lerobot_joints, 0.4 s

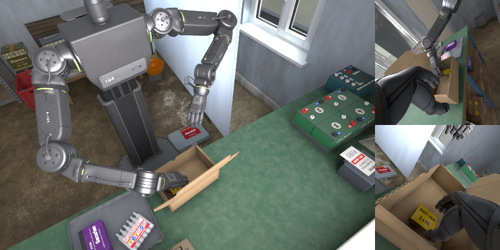R joints 49 29 -72 78 87 -55 -56, 493 -52 802, 1 0 -100, 0 100 0, 51, tips 12 7 104, 18 71 105, 3 71 105, -10 72 102, -23 77 91. L joints 36 76 -66 138 53 -34 10, 360 151 932, 10 -15 -98, -55 82 -18, 44, tips 13 -11 104, 18 -68 105, 3 -67 105, -10 -68 102, -23 -70 92. Torso joints 767. Base. Camera 871 -189 1616, -56 34 -75, 59 81 -8
{"right_j1.pos": 49.1, "right_j2.pos": 29.4, "right_j3.pos": -71.8, "right_j4.pos": 78.2, "right_j5.pos": 86.5, "right_j6.pos": -54.7, "right_j7.pos": -56.1, "right_grip.pos": 64, "right_thumb_x.pos": 12.4, "right_thumb_y.pos": 7.0, "right_thumb_z.pos": 104.4, "right_index_x.pos": 17.5, "right_index_y.pos": 71.1, "right_index_z.pos": 105.5, "right_middle_x.pos": 3.2, "right_middle_y.pos": 70.9, "right_middle_z.pos": 105.3, "right_ring_x.pos": -10.4, "right_ring_y.pos": 71.6, "right_ring_z.pos": 102.0, "right_little_x.pos": -23.4, "right_little_y.pos": 77.0, "right_little_z.pos": 90.8, "left_j1.pos": 36.3, "left_j2.pos": 75.5, "left_j3.pos": -65.6, "left_j4.pos": 137.6, "left_j5.pos": 53.4, "left_j6.pos": -33.7, "left_j7.pos": 10.0, "left_grip.pos": 54, "left_thumb_x.pos": 12.7, "left_thumb_y.pos": -11.3, "left_thumb_z.pos": 104.4, "left_index_x.pos": 17.7, "left_index_y.pos": -68.1, "left_index_z.pos": 105.3, "left_middle_x.pos": 3.3, "left_middle_y.pos": -67.4, "left_middle_z.pos": 105.1, "left_ring_x.pos": -10.4, "left_ring_y.pos": -68.5, "left_ring_z.pos": 101.9, "left_little_x.pos": -23.2, "left_little_y.pos": -69.7, "left_little_z.pos": 91.7, "t1.pos": 766.8, "forward.pos": 0.0, "left.pos": 0.0, "turn_left.pos": 0.0}

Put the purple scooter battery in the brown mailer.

{"right_j1.pos": 53.3, "right_j2.pos": 32.9, "right_j3.pos": -69.9, "right_j4.pos": 87.1, "right_j5.pos": 86.5, "right_j6.pos": -59.8, "right_j7.pos": -48.5, "right_grip.pos": 64, "right_thumb_x.pos": 12.5, "right_thumb_y.pos": 6.8, "right_thumb_z.pos": 104.5, "right_index_x.pos": 17.5, "right_index_y.pos": 71.8, "right_index_z.pos": 105.4, "right_middle_x.pos": 3.2, "right_middle_y.pos": 71.1, "right_middle_z.pos": 105.3, "right_ring_x.pos": -10.1, "right_ring_y.pos": 71.5, "right_ring_z.pos": 102.0, "right_little_x.pos": -23.5, "right_little_y.pos": 73.1, "right_little_z.pos": 92.1, "left_j1.pos": 36.3, "left_j2.pos": 75.5, "left_j3.pos": -65.6, "left_j4.pos": 137.6, "left_j5.pos": 53.4, "left_j6.pos": -33.8, "left_j7.pos": 10.0, "left_grip.pos": 54, "left_thumb_x.pos": 12.4, "left_thumb_y.pos": -11.1, "left_thumb_z.pos": 104.3, "left_index_x.pos": 17.4, "left_index_y.pos": -68.2, "left_index_z.pos": 105.4, "left_middle_x.pos": 3.3, "left_middle_y.pos": -68.1, "left_middle_z.pos": 105.2, "left_ring_x.pos": -10.4, "left_ring_y.pos": -68.6, "left_ring_z.pos": 101.9, "left_little_x.pos": -23.2, "left_little_y.pos": -69.8, "left_little_z.pos": 91.7, "t1.pos": 766.7, "forward.pos": 0.0, "left.pos": 0.0, "turn_left.pos": 0.0}
